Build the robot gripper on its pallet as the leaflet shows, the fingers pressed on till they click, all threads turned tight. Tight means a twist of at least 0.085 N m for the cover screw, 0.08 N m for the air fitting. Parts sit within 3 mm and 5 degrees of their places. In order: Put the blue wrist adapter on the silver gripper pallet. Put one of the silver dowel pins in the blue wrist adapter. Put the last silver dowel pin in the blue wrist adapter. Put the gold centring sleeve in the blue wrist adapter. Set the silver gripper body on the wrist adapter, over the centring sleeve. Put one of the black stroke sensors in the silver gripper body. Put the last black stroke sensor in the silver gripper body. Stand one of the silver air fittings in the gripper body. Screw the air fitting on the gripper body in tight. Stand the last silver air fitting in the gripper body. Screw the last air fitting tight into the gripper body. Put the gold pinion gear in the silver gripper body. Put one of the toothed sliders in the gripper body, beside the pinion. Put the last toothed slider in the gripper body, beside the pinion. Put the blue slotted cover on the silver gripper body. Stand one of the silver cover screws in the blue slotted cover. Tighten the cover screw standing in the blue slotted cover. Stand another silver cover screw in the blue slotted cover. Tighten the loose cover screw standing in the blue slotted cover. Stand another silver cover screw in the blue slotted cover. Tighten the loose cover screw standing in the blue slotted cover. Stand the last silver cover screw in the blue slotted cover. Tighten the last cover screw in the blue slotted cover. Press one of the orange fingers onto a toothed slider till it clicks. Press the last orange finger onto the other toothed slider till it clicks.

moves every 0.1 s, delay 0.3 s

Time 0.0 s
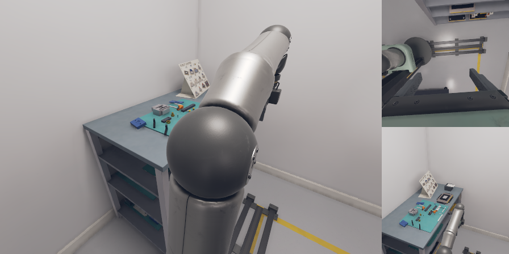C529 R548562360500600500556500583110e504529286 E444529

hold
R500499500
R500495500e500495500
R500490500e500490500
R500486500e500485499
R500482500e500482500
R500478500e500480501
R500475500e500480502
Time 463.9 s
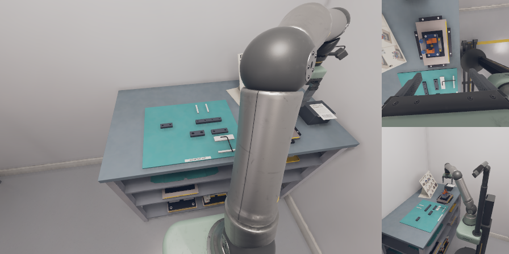C549 R592595371500600499514499401110e529531306 E491549

done
